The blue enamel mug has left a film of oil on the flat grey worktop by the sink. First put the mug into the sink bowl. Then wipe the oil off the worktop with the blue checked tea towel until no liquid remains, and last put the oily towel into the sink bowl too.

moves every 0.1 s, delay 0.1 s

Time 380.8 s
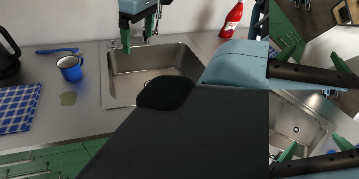C547 R505559351501600500443500418110e580515344 L388545203500600500443500418110e419494133

hold
R501503502500501501500
R503508506501502504500
R507516513502504507500
R511523519502506510500
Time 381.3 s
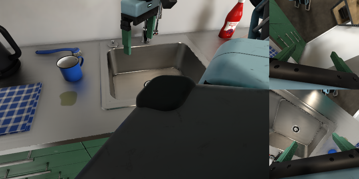C547 R506562353497600501441499419110e582518345 L388545203500600500443500418110e419494134

R511527521502507512500
R510528521503507512500e507590499
R508528521503508512500
R506528522503509512500
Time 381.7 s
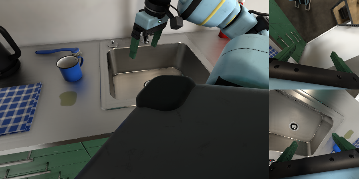C547 R510573362479598506434490425110e588551346 L388545203500600500443500418110e419494133

R498528522504510512500
R481523519504512509500
R468516513504513505500
R469506507503510502500
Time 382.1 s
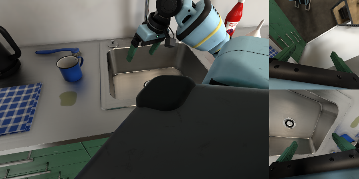C547 R505584370466593515425482436110e587572341 L388545204500600500443500418110e418494133

R476500501502505500500
R481498499501503499500e492474512
R482498499501504499500e486486511
R481498500501504499500e478503510
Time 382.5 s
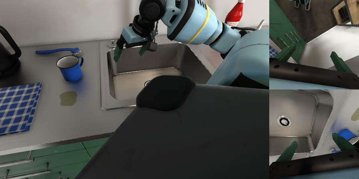C547 R495585371468593520420484442110e585561347 L388545203500600500443500418110e419494134

R476498499501504499500e463523510
R470498498500505498500e450530510
R466497497500506497500
R460496497501507497500
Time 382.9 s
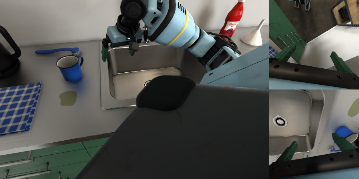C547 R483584370472593523415487448110e569568351 L388545203500600500443500418110e419494133

R454496496502508497500e439506505
R451495495502508497500
R451494495502508497500
R450495495501508496500
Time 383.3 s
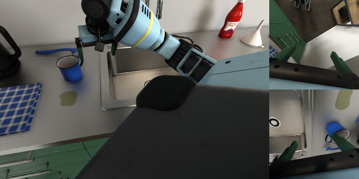C547 R463582368480594528409492458110e543572353 L388545204500600500443500418110e419494134

R451495495501508497500e445486492
R454496495502508497500e453483491
R460496497502507498500e459485489
R470497498501505499500e469490490
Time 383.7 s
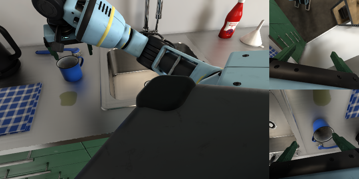C547 R442580366489594532405499470110e518567350 L388545204500600500443500418110e419494134

R480498499500503499500
R490500499500501500500
hold
hold
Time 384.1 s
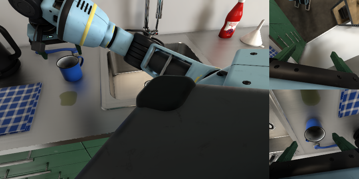C547 R435579365491594533404500474110e508563346 L388545203500600500443500418110e419494133

hold
hold
hold
R499506502e503498502
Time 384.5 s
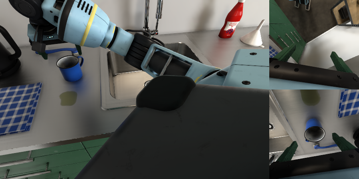C547 R435579365491594533404500474110e508563346 L388545203500600500443500418110e419494133

R498514503e506497504
R497521505e508497505
R497526507e507501503
R497527508500501500500e505506501
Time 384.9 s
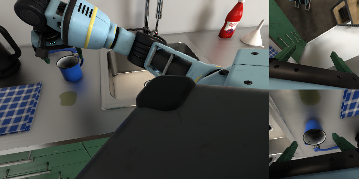C547 R434586367491594533404500474110e510562348 L388545203500600500443500418110e419494133

R497527507
R498525508
R498522508
R499519507
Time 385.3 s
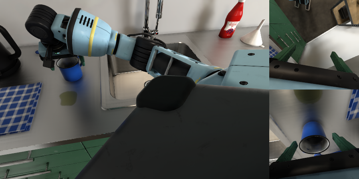C547 R433597370492594533403500474110e512565347 L388545203500600500443500418110e419494133

R498513505
R499507502
hold
hold
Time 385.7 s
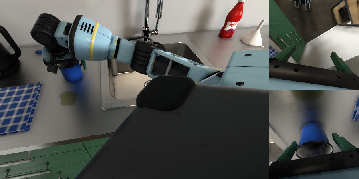C547 R432602372491594533403500474110e512568347 L388545203500600500443500418110e419494133

hold
R500500500500500500460
R500500500500500500460
R500500500500500500460
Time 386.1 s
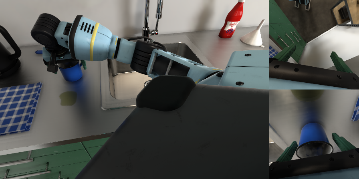C547 R432602372491594533403500474103e512568347 L388545203500600500443500418110e419494133

R500500500500500500460
R500500500500500500460
R500500500500500500490
R500498500500500500490
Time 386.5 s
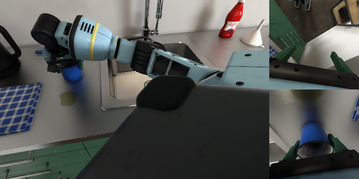C547 R432602372491594533403500474085e512568347 L388545203500600500443500418110e419494133

R502492501500499500490
R504483501
R510474502
R516470504
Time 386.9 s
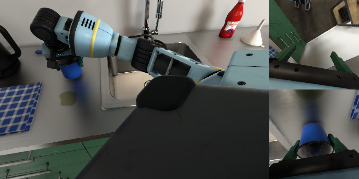C547 R434597372491594533404500473085e512566347 L388545203500600500443500418110e419494133

R528476507500501500500
R541486509
R548495510500501500500e546499513
R551498510500502500500
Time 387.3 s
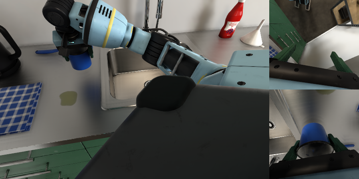C547 R448588376491594533403500474085e522564352 L388545203500600500443500418110e419494133

R551501510
R551502510500502499500
R551501511500502500500
R551501511500502500500
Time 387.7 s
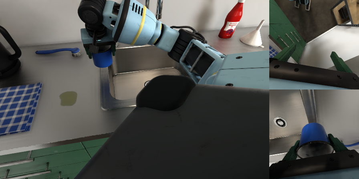C547 R470589380492594534403500477085e544564356 L388545204500600500443500418110e419494133

R551502511
R549505511500502500500
R544515510
R537525510
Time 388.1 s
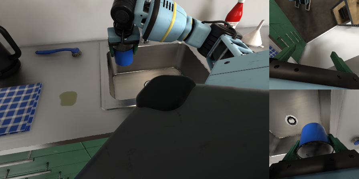C547 R492591385492594534402500480085e567559354 L388545204500600500443500418110e419494134

R525536510500501499500
R515543509
R506546507
R502545506
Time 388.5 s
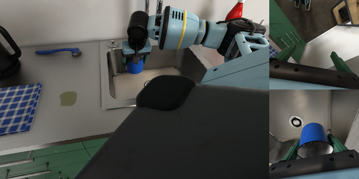C547 R502608389494594534402501480085e579554350 L388545204500600500443500418110e419494134

R500543505
R500542505e496511500
R500538504
R500534504
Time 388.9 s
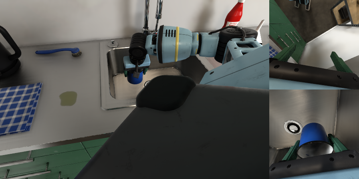C547 R502627391494594534402500480085e578559350 L388545203500600500443500418110e419494133

R500530502
R500526501
R500520501
R500515500
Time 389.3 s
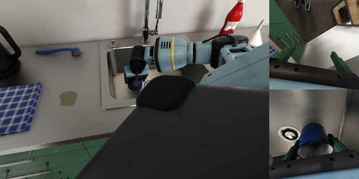C547 R502640392493594534402500480085e576565350 L388545203500600500443500418110e419494133

R500508500
hold
hold
hold
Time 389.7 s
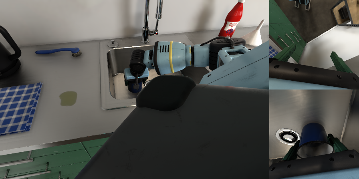C547 R502643392493594534402500480085e575567349 L388545203500600500443500418110e419494133

R500501500
R500503500
R500504500
R501504500
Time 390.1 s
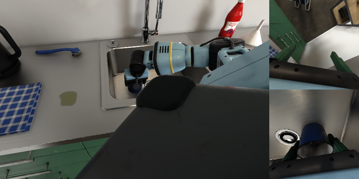C547 R502644392493594534402500480085e575567349 L388545203500600500443500418110e419494133

R501505500500501500500
R500505500
R500499499500500500500
hold
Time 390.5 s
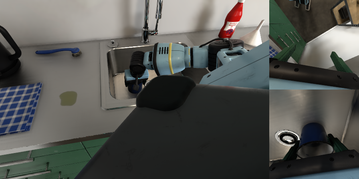C547 R502645393494594534402500481085e574568350 L388545204500600500443500418110e419494134

hold
hold
hold
hold
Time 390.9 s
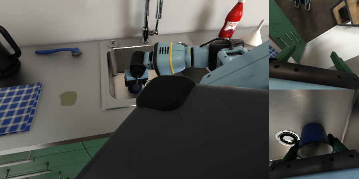C547 R502645392494594534402500481085e574568349 L388545203500600500443500418110e419494134

R499500500500500500525
hold
hold
hold
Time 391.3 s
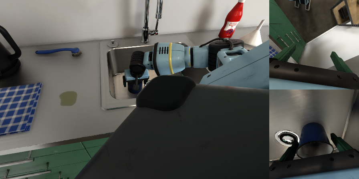C547 R502645392494594534402500481108e574568349 L388545203500600500443500418110e419494134

R501498500
R501490500
R500480500
R499469499
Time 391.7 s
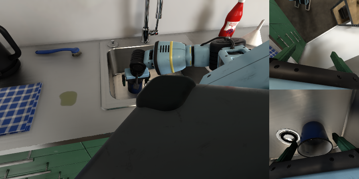C547 R502641392494594534402500481110e575567349 L388545203500600500443500418110e419494133

R499460497499499500500
R498453494499497501500
R496451491500496500500
R495450488500495500500
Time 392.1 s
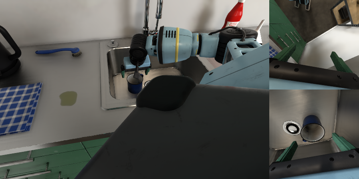C547 R501623390492594533402499478110e578560350 L388545203500600500443500418110e419494133

R492450485499494500500
R486454481499493500500
R479460477499491499500
R471470471498490498500
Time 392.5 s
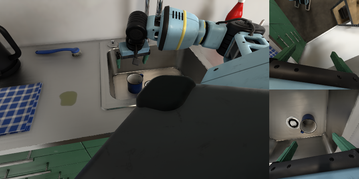C547 R496602383489594532405500469110e579555350 L388545204500600500443500418110e419494134

R465480468498490498500e466515509
R460489466498489499500
R459496466498489499500
R458500465497489498500
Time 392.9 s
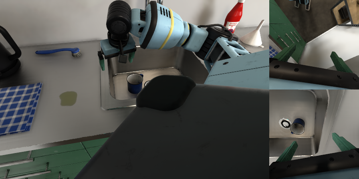C547 R481594369486595527411500454110e565561354 L388545204500600500443500418110e419494134

R457500466498490498500
R458501466498490498500e455504501
R458501465498489498500e457495501
R459500466498490499500e458491499
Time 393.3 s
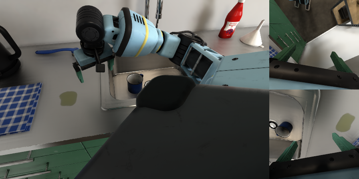C547 R462594354485596522420502440110e545566355 L388545204500600500443500418110e419494134

R459500466497490499500e457495495
R458500466497489499500e457493493
R458501465498489499500e457492490
R459500466498490499500e457495486
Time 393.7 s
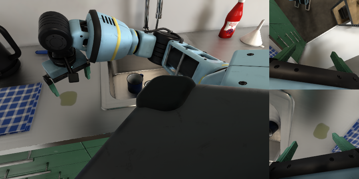C547 R444595339485598516431501428110e526563353 L388545203500600500443500418110e419494133

R460501467498490499500e457498483
R462503469498491499500
R464503472498492499500
R467504475499494499500
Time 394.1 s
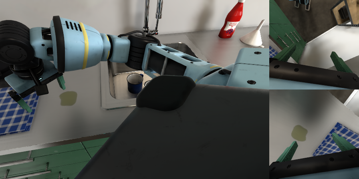C547 R427595324485598511442500419110e507562346 L388545203500600500443500418110e419494134

R469507478499496500500
R472509482
R475510486
R480509489
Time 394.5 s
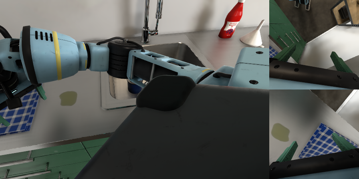C547 R414599315485599509446499416110e494562337 L388545203500600500443500418110e419494134

R486506492
hold
hold
R500500500
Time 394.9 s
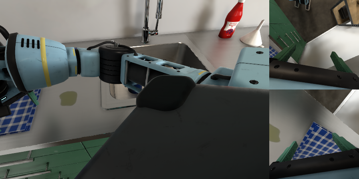C547 R409601313485598509446499416110e489562332 L388545204500600500443500418110e419494134

hold
R499502499
R496508498
R494514497501499499500
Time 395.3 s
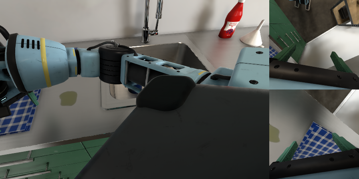C547 R408602312485598509446499416110e489563332 L388545204500600500443500418110e419494134

R493515496
R494513497
R497509498
R499506499
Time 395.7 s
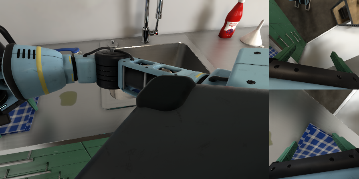C547 R406608311486599510447501415110e487565329 L388545204500600500443500418110e419494134

R500504500
R500504500
R500504500
R500504500
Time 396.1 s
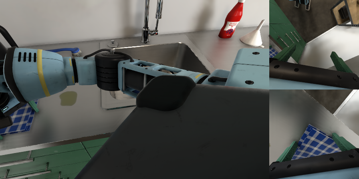C547 R406610311486598510447500415110e486566329 L388545203500600500443500418110e419494133

R500504500
R500503500
R500503500
hold
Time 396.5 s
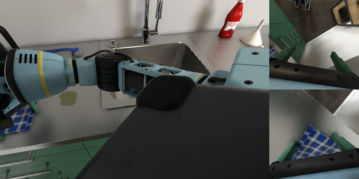C547 R405610311485598510447500415110e486566329 L388545204500600500443500418110e419494134

hold
R500503500500501500490
R500503500500501500490
R500503500500500500490
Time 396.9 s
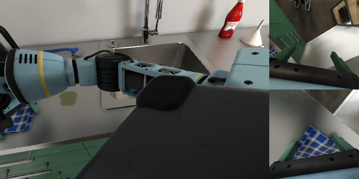C547 R405610311485598510446500416101e486567329 L388545204500600500443500418110e419494134

R500503500500500500490
R500503500500500500490
R500503500500500499490
R500503500500500499490
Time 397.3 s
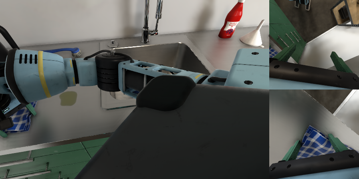C547 R405610311485598510446500416083e487567329 L388545204500600500443500418110e419494134

R500503500500500500490
R501503501500500500490
R501503501500500500490
R500503500500500500490
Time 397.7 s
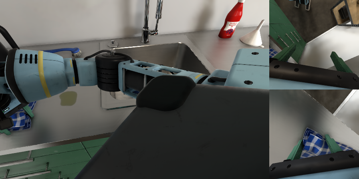C547 R406610311485598510446500416064e487567329 L388545203500600500443500418110e419494134

R500503500500500500490
R500503500500500499490
R500503500500500499490
R500503501500500500490
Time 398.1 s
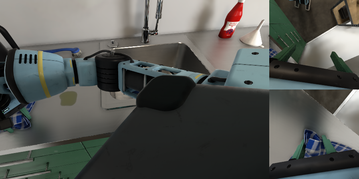C547 R405610311485598510446500416045e486567329 L388545204500600500443500418110e419494134

R501503502500500500490
R500503501500500500490
R500503500500500500490
R500503500500500500490
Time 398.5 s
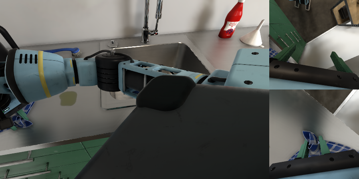C547 R405610311485598510446500416026e486567329 L388545203500600500443500418110e419494134

R500503500500500500490
R500503500500500499490
R500503500500500499492
R500503500500500500493
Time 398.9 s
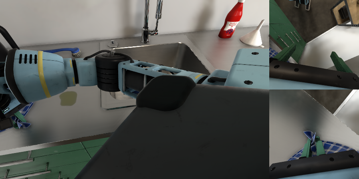C547 R405610311485598510446501416012e486567329 L388545203500600500443500418110e419494134

R500503501500500500494
R501501501500500500495
R503495503500500500495
R506486504500500500495
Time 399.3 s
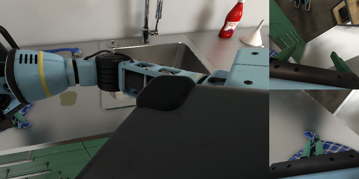C547 R406610311485598510446500416010e487567329 L388545203500600500443500418110e419494134

R511476507
R519473510500499500500
R528478516499498499500
R536487521499497499500
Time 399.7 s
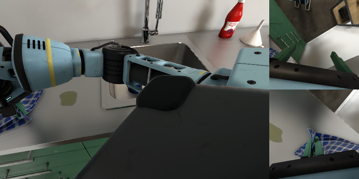C547 R412600315485598510447500415007e490564334 L388545203500600500443500418110e419494134

R540494524500496500500e537500528
R542497524500495500500
R542497524500495499500
R542498524500496499500
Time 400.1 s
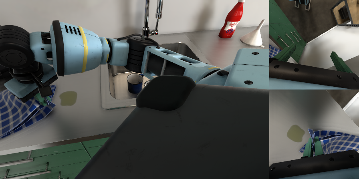C547 R430597325484598508452500412007e506564345 L388545203500600500443500418110e419494133

R541498524500496499500
R540499524500496500500
R538504522500496500500
R532510518500496500500
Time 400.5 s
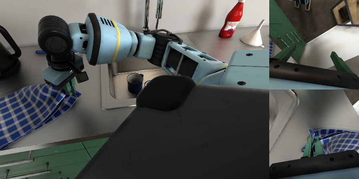C547 R448597335484598508458500409007e525564353 L388545203500600500443500418110e419494133

R520519512e527502504
R509524506500499499500e515504501
R503522502
R501515501
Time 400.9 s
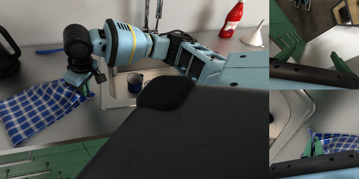C547 R456605340484598507461500408007e537565355 L388545203500600500443500418110e419494133

R500508500
hold
hold
hold
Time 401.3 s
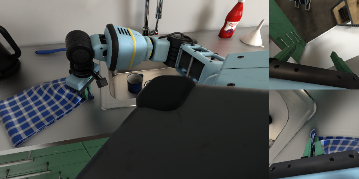C547 R456608340484598507461500408007e538567354 L388545203500600500443500418110e419494133

R500500498
R500502490
R498504481499499500500
R492504476
